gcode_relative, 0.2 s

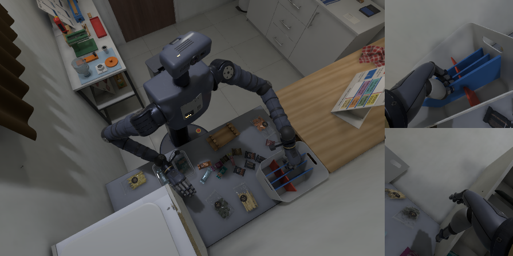R 371 -233 153, 79 4 -62, 61 13 78, 96, tips 15 -12 123, 21 106 124, 4 106 125, -13 107 122, -28 104 102. L 610 281 147, 10 -3 -99, -98 15 -10, 1, tips 15 -38 124, 23 -54 125, 6 -55 125, -10 -42 56, -22 -42 51. Base. Camera 516 -277 1274, -34 23 -91, 62 79 -3

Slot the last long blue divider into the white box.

T2 G91 G1 X-0.1 Y0.5 Z-18.6 A0.0 B0.0 C0.0 S0.2
T2 M100 (middle) -0.3 -1.8 1.9
